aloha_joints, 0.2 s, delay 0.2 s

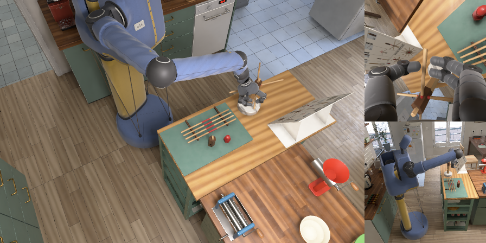R joints 108 19 -115 97 -52 -9 -36, 897 63 1133, 43 20 -88, -80 -36 -47, 18, tips 0 -21 159, 15 19 161, -15 19 160. Torso joints 839. Base. Camera 1073 -910 2419, -29 42 -86, 80 60 3
[1.883, 0.326, -2.007, 1.699, -0.906, -0.150, -0.630, 0.12, 0.000, -0.021, 0.159, 0.015, 0.019, 0.161, -0.015, 0.019, 0.160, 0.839, 0.000, 0.000, 0.000]

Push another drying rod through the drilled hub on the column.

[1.946, 0.386, -2.001, 1.819, -0.954, -0.140, -0.549, 0.12, 0.000, -0.021, 0.159, 0.015, 0.020, 0.160, -0.015, 0.020, 0.160, 0.838, 0.000, 0.000, 0.000]
